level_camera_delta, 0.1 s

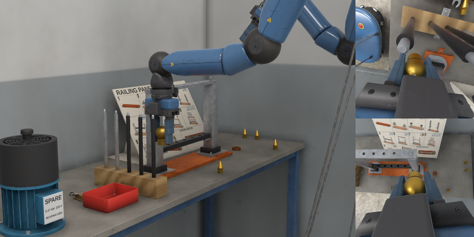R 248 35 1926, -57 77 28, 43 -1 90, 39. L -49 325 1555, 0 100 0, -82 0 58, 39. Base. Camera 483, 0 17 99, 100 1 0

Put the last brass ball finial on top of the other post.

R474521508495469484461 L491454520500496500490 B500500500
